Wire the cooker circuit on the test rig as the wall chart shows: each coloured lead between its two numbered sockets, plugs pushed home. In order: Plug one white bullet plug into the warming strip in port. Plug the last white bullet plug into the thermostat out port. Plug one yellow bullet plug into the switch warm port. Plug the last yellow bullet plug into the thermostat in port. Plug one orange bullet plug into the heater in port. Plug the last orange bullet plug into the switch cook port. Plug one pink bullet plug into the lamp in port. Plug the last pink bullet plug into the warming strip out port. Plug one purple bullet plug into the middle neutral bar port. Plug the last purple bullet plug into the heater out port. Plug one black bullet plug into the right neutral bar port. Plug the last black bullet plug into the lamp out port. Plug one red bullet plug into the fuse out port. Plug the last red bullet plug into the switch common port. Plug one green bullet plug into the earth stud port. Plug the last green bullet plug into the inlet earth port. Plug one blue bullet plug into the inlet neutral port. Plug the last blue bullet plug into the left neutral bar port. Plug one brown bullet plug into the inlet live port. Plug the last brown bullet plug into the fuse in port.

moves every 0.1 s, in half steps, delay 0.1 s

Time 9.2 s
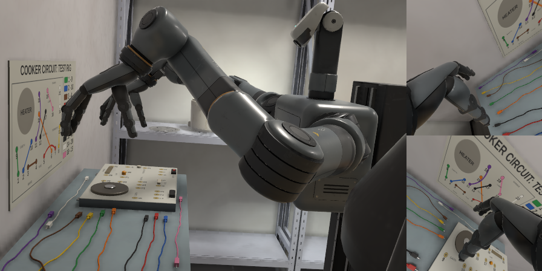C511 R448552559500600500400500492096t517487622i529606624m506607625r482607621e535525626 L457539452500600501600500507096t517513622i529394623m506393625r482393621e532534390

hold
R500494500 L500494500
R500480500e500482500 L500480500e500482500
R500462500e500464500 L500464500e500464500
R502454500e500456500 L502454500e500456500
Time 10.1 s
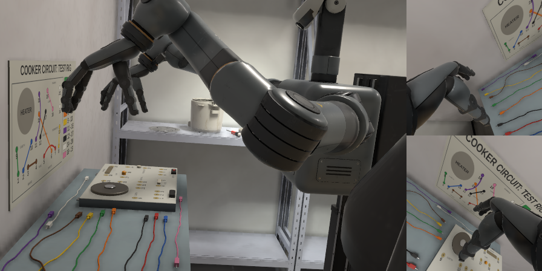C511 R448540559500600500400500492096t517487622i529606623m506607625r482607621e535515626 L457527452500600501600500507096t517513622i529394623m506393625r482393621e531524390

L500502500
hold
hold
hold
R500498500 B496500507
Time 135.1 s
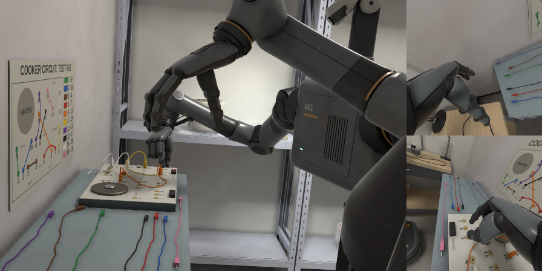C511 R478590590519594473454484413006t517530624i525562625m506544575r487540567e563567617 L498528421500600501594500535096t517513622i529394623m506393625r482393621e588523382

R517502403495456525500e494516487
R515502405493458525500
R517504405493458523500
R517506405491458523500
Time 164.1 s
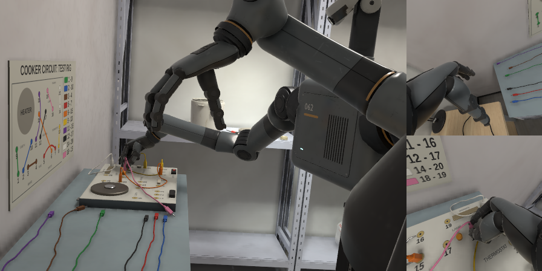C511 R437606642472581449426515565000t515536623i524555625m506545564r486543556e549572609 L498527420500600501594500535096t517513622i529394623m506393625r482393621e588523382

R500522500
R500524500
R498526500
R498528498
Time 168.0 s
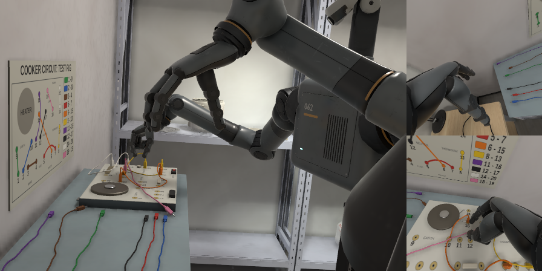C511 R456587608499592460403509523006t517530624i525562625m506544575r487540566e564571614 L498527421500600501594500535096t517513622i529394623m506393625r482393621e588523382

R544506393512456498500
R546510393514456498500
R546514395514458500500
R546520395512458500500
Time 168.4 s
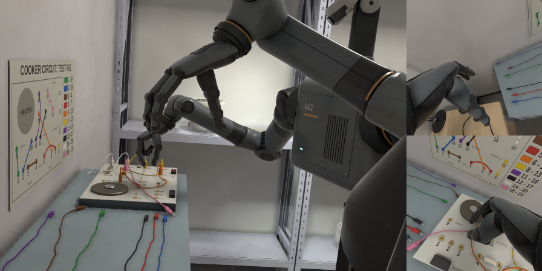C511 R465588589509595470400509496006t517530624i525562625m506544575r487540566e569572615 L498528421500600501594500535096t517513622i529394623m506393625r482393621e588523382

R545528399510458501500
R543540403510458501500
R539552416510462501500
R532562435508468503500
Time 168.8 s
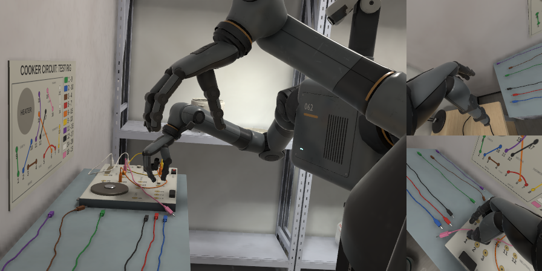C511 R476596565516598485407510463006t517530624i525562625m506544575r487540566e571572615 L498528421500600501594500535096t517513622i529394623m506393625r482393621e588523382

R522562457506478501500
R515554476502490500500
R507538491
R504518497
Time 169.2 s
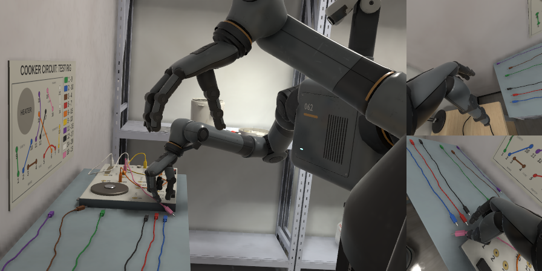C511 R481608557517598491413511452006t517530624i525562625m506544575r487540566e572574614 L498528421500600501594500535096t517513622i529394623m506393625r482393621e588523382

hold
hold
R500500500
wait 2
R506510497
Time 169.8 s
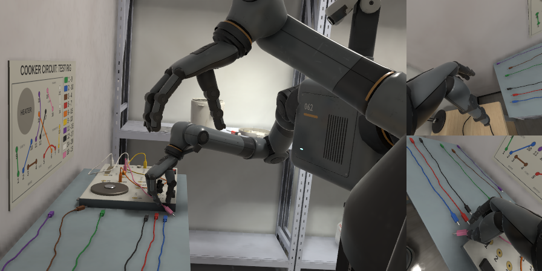C511 R481609557517598491413510452006t517530624i525562625m506544575r487540566e573574613 L498528421500600501594500535096t517513622i529394623m506393625r482393621e588523382

R512520496
R513524494500498502500
R511520494
R508516497
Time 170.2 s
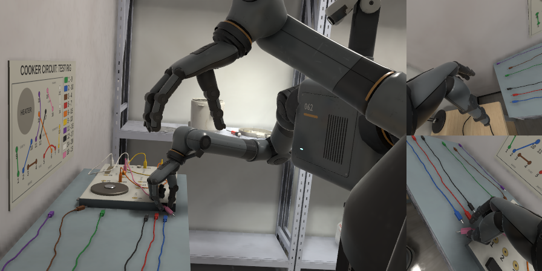C511 R483613556516598491413510451006t517530624i525562625m506544575r487540566e575575613 L498528421500600501594500535096t517513622i529394623m506393625r482393621e588523382

R502514500
hold
hold
R500500500
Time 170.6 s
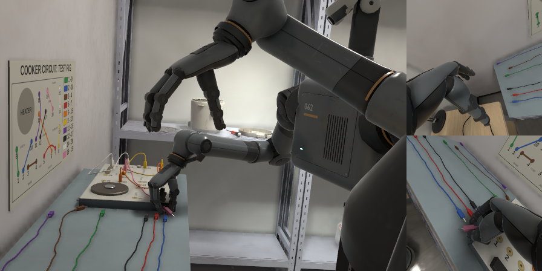C511 R484615556516598491413510451006t517530624i525562625m506544575r487540566e577575612 L498528421500600501594500535096t517513622i529394623m506393625r482393621e588523382

hold
Rt500504500i500497500
Rt500506500i500495500
Rt500506500
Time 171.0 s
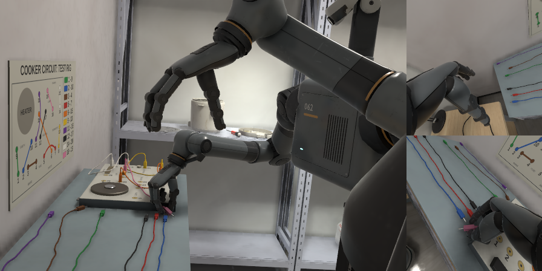C511 R484615556516598491413510451004t517532624i525561625m506544575r487540566e577575612 L498528421500600501594500535096t517513622i529394623m506393625r482393621e588523382

Rt500506500i499495500
Rt501505498i500495498
Rt502513495i499487495m500500498r500501498
Rt503521491i498480490m500500497r500500497
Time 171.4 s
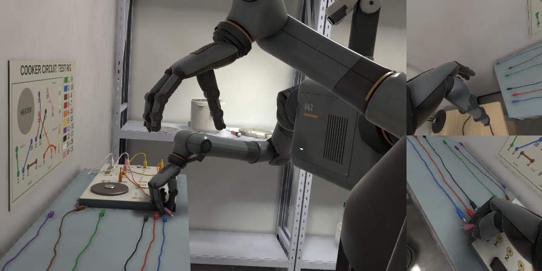C511 R484615556516598491413510451000t516535624i524558625m506544575r487540566e577575612 L498528421500600501594500535096t517513622i529394623m506393625r482393621e588523382

Rt503523491i498479490m500500497r500500497
Ri498478490m500500497r500500497
Rt506522491i498479490m500500497r500500497
Rt508522491m500500497r500500497
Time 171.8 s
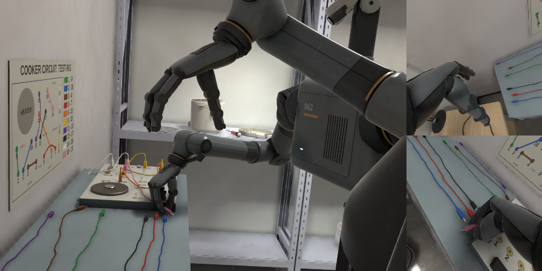C511 R484615556516598491413510451000t513537623i524555624m506544570r487540562e577575612 L498528421500600501594500535096t517513622i529394623m506393625r482393621e588523382

Rm500500497r500500497
hold
Rt509522491m500500497r500501498
hold
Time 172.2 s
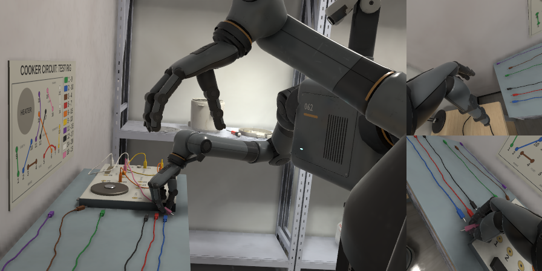C511 R484615556516598491413510451000t513537623i524556624m506544567r487541559e577575612 L498528421500600501594500535096t517513622i529394623m506393625r482393621e588523382

R500496500
R500476500m500501498r500501498
R498452502
R493430509501496504500
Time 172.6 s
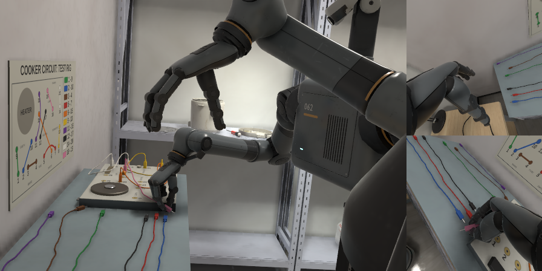C511 R484612556516598491413510451000t514537623i524556624m506545564r487542557e576575613 L498528421500600501594500535096t517513622i529394623m506393625r482393621e588523382

R483416521501494508500
R463414541502488514500
R446422562505484520500
R434440578505482524500t509522491r500501500
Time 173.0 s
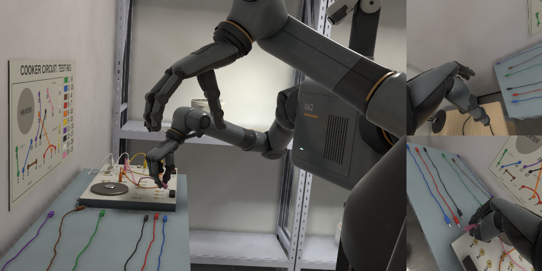C511 R478595563508599493416503446000t514537623i524556624m506545564r486542556e572571616 L498528421500600501594500535096t517513622i529394623m506393625r482393621e588523382

R429458584505482525500
R425470587505484525500
R425478587507484525500
R425484589510484527500
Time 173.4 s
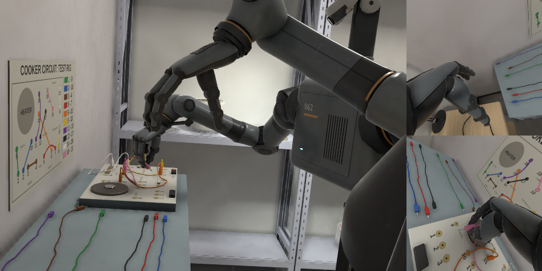C511 R463587579493600496423492436000t514537623i524556624m506545564r486543556e566568618 L498527421500600501594500535096t517513622i529394623m506393625r482393621e588523382

R425490589512486527500t510523491
R425496589512486527500
R423498589514486528500
R423506589514488528500
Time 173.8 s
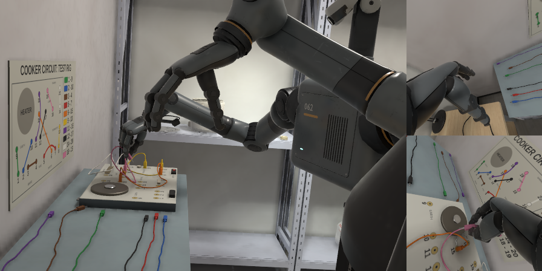C511 R444584600471596502435482426000t516536623i524556624m506545564r486543556e558565617 L498528421500600501594500535096t517513622i529394623m506393625r482393621e588523382

R425514589514490528500
R429524584516490526500
R436538575516490526500
R449550557515492522500
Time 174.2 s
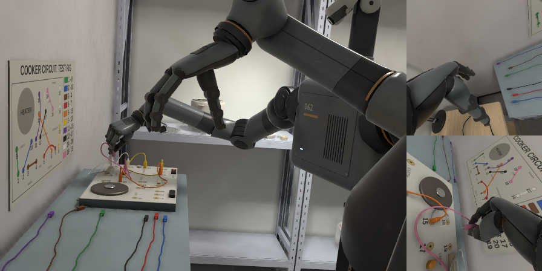C511 R427588619452587508446477419000t517536624i524556624m506545564r486543556e546563614 L498527421500600501594500535096t517513622i529394623m506393625r482393621e588523382

R467560539512496516500
R485556520507498509500
R495544507
R498524500
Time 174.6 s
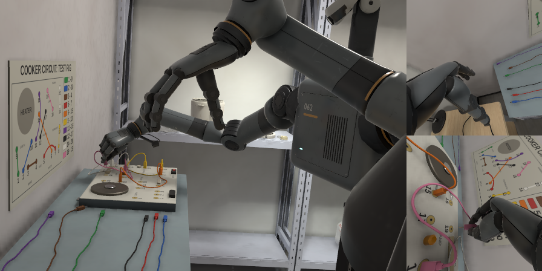C511 R420599627443581511451477416000t517536624i524556624m506545564r486543556e538564609 L498528421500600501594500535096t517513622i529394623m506393625r482393621e588523382

R500510498
hold
hold
hold
hold
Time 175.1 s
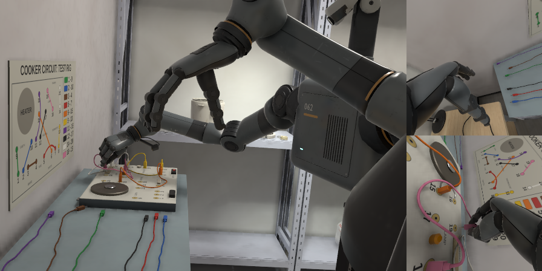C511 R419601626443581511451478416000t517536624i524556624m506545564r486543556e537565608 L498528421500600501594500535096t517513622i529394623m506393625r482393621e588523382

hold
R500506502493500505500
R499512504487500510500
R499512504489500508500
R500512502
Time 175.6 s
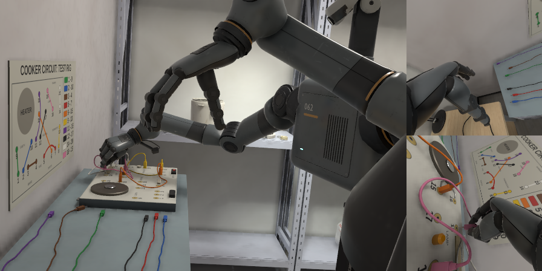C511 R419603627440579507452471417000t517536624i524556624m506545564r486543556e537565607 L498528421500600501594500535096t517513622i529394623m506393625r482393621e588523382

R502512500
R500508500
R500504500
hold
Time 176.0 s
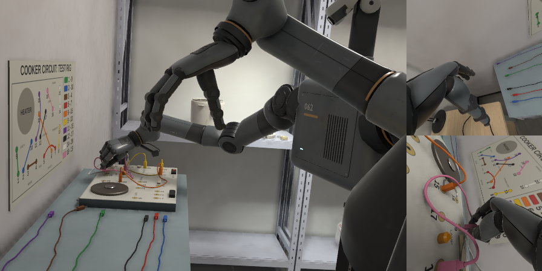C511 R419605627439579506452469417000t517536624i524556624m506545564r486543556e536566607 L498528421500600501594500535096t517513622i529394623m506393625r482393621e588523382

hold
hold
R506504499500500498500
R512504496499500496500t506523491
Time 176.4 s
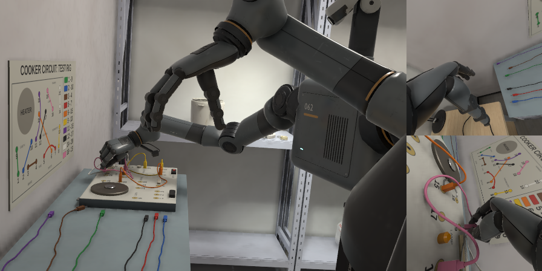C511 R419605627439579506452470417000t517536623i524556624m506545564r486543556e536566607 L498528421500600501594500535096t517513622i529394623m506393625r482393621e588523382

R514504496499500496500
R514506496499500496500
hold
R504508499
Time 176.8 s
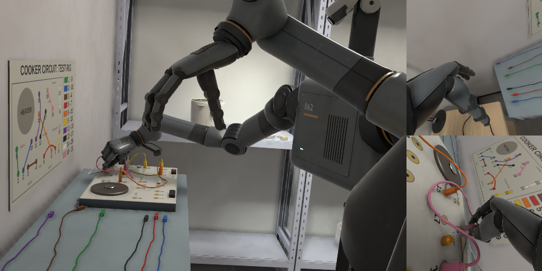C511 R421605626441580506452470418000t515537623i524556624m506545564r486543556e538567608 L498528421500600501594500535096t517513622i529394623m506393625r482393621e588523382

hold
R502508502
hold
hold
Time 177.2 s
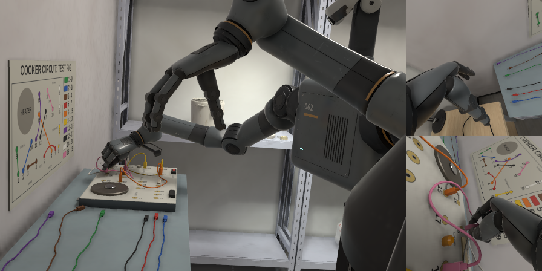C511 R421605626441580506452470418000t515537623i524556624m506545564r486543556e538567607 L498528420500600501594500535096t517513622i529394623m506393625r482393621e588523382

R506508501496500499500
R506510503492500499500
R506514503
R505516503t504521492i498480491
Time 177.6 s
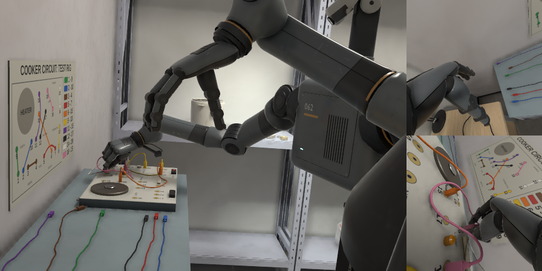C511 R422605626440580503452467419000t515537623i524556624m506545564r486543556e538567607 L498528420500600501594500535096t517513622i529394623m506393625r482393621e588523382

R501516504498500500500
R500518502
R500520502
R501524506
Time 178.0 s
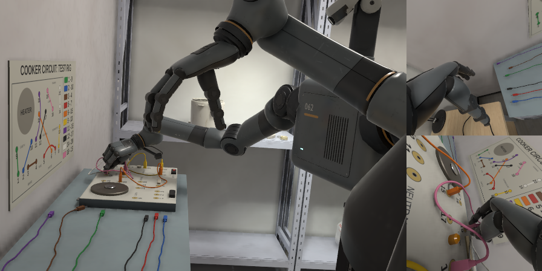C511 R422607626440580502452466419000t512539622i524556624m506545564r486543556e538567607 L498527420500600501594500535096t517513622i529394623m506393625r482393621e588523382

R501526506
R499526506
R499528506501500496500
R499528506
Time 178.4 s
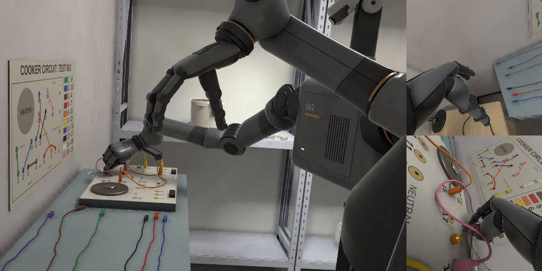C511 R422608626439579502453465419000t511540622i524556625m506545564r486543556e537567606 L499527420499600501594500535096t517513622i529394623m506393625r482393621e588523382

R499530506
R499528506
R499522506
R501514504
R501510504
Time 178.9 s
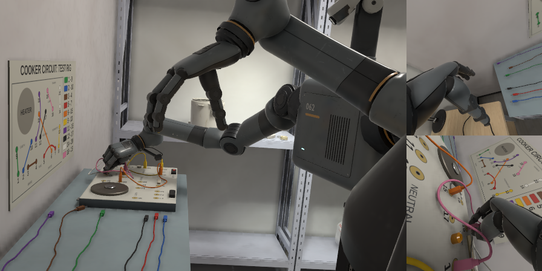C511 R422608626440580502453466419000t510541621i524557625m506545564r486543556e536567606 L499527420499600501594500535096t517513622i529394623m506393625r482393621e588523382

R500504502
hold
hold
hold
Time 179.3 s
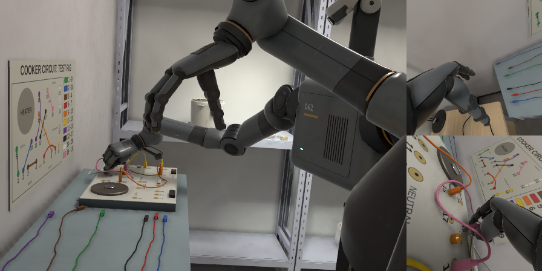C511 R422608626440580502452466419000t510541622i524557625m506545564r486543556e538567607 L498528420500600501594500535096t517513622i529394623m506393625r482393621e588523382

R500500500500500500500
hold
hold
R500502502
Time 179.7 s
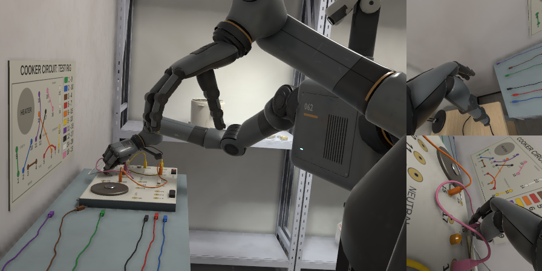C511 R422608626440580502452466419000t511540622i524557625m506545564r486543556e538568607 L498527421500600501594500535096t517513622i529394623m506393625r482393621e588523382

R500500500
hold
hold
hold
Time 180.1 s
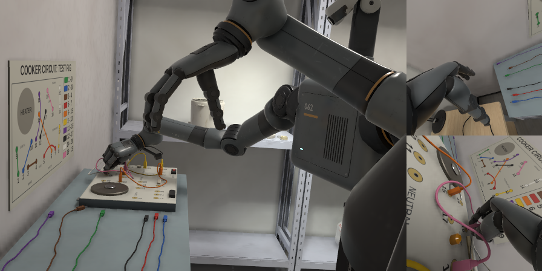C511 R422608626440580502452466419000t511540622i524557625m506545564r486543556e538568607 L498528421500600501594500535096t517513622i529394623m506393625r482393621e588523382

Rt508517494i498480491
R500504502t507510497i499487494m500499503r500499503
R499506504t506498500i500498498m500498507r500499505
Rt505491501i501505500m500500507r500498508
Rt505490501i500506500m500500506r500499506
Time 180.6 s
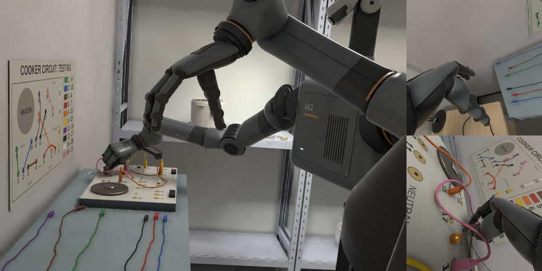C511 R422608626440580502452466419000t513538622i525558624m506543569r487542560e537567606 L498527420500600501594500535096t517513622i529394623m506393625r482393621e588523382

Rt504492502m500501506r500499505
Rt502495501m500500505
Rm500501504
R500500502t500495501i500499500
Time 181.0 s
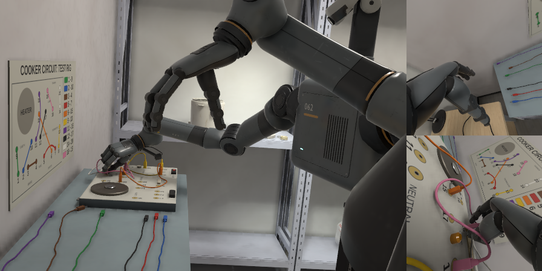C511 R422608626440580502452466419005t517532623i525563625m506544575r487541566e537567606 L498528420500600501594500535096t517513622i529394623m506393625r482393621e588523382

R500496502
R500488500t500495501
R500484500
R500484500t499497501
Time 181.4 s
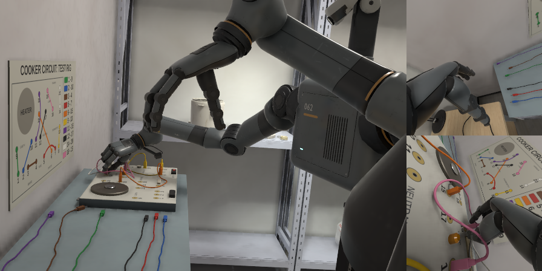C511 R422607627441580502452466419008t518529624i525562625m506544577r487541567e538567607 L498528421500600501594500535096t517513622i529394623m506393625r482393621e588523382

R500490500t499501500m500499499
Rt499503500m500499498
hold
Rm500500499
R500496500498502498500
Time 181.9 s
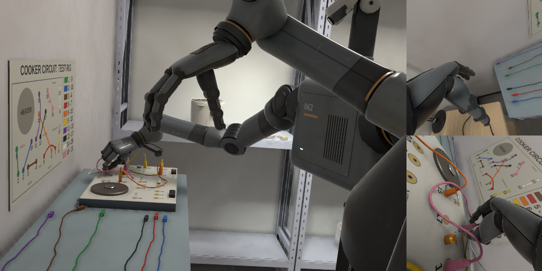C511 R422605627440580502452466419006t517530624i525562624m506544575r487541567e538567607 L498528421500600501594500535096t517513622i529394623m506393625r482393621e588523382

R500480500493506493500
R500468502486512486500
R498466502477522477500
R494472503468530470500
